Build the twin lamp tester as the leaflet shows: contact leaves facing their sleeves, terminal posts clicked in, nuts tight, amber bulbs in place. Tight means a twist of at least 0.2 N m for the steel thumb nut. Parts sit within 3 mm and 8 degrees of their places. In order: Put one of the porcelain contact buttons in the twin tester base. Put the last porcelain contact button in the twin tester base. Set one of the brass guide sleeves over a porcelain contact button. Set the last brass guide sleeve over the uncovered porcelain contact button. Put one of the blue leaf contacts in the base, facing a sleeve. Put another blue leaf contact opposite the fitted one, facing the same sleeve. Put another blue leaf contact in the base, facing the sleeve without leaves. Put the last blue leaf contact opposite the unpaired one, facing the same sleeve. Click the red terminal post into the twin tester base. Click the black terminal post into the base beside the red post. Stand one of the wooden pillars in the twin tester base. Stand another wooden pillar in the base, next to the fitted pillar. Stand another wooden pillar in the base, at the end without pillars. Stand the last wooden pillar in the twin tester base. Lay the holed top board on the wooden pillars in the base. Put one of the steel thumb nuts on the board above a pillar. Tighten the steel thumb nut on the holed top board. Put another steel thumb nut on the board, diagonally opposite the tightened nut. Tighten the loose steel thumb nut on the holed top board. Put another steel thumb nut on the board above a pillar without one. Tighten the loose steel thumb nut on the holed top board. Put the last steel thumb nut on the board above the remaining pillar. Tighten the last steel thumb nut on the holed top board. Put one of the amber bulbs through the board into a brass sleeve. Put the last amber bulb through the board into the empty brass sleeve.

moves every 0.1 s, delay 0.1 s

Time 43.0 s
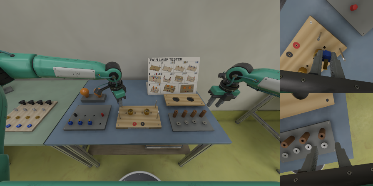C542 R605605339500600500600500494038e656542261 L470607345500600500456500590017e383531314 E500542

L510543505500534499500
L501540501501523499500
L499528499501513499500
L499513499
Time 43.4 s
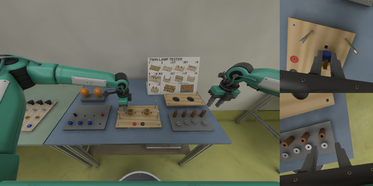C542 R605604339500600500600500494038e656542261 L475624347500600500498500600017e390541321 E500542

L499504499
hold
hold
hold
hold
